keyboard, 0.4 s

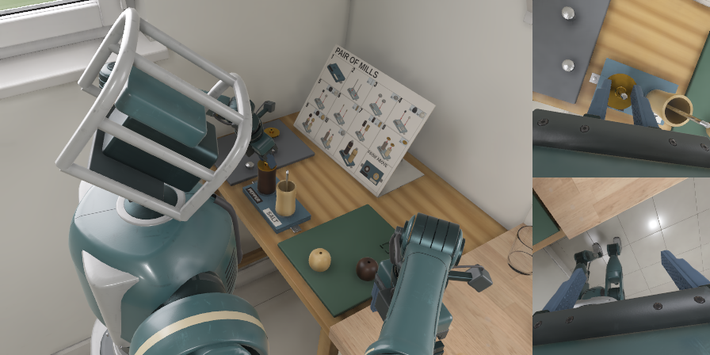R 204 653 394, 0 100 0, 32 0 -95, 110. L 16 846 1043, 33 91 26, 62 0 -79, 30. Base. Camera 977, 1 66 75, 100 -2 0

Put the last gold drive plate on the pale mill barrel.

L> r51 w10
